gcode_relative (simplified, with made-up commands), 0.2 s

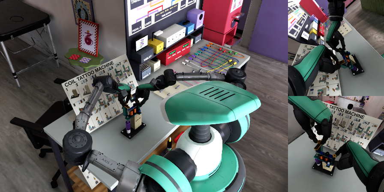R 464 -151 1061, 3 44 -90, 100 1 4, 3, tips 15 34 124, 16 59 126, 7 44 63, -10 43 56, -22 42 51. L 485 -74 1103, 0 -4 -100, -9 99 -4, 2, tips 16 -35 125, 16 -59 125, 7 -44 71, -9 -40 65, -21 -40 57. Base. Camera -223 566 1950, 51 -56 -65, -74 -67 0

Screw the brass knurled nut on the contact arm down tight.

T1 G91 G1 X0.0 Y0.0 Z0.0 A0.0 B0.0 C0.0 S0.1
T2 G91 G1 X0.0 Y0.0 Z0.0 A0.0 B0.0 C0.0 S0.0
T2 M100 (thumb) -1.4 -0.3 -0.2
T2 M100 (index) 0.9 1.2 -0.2
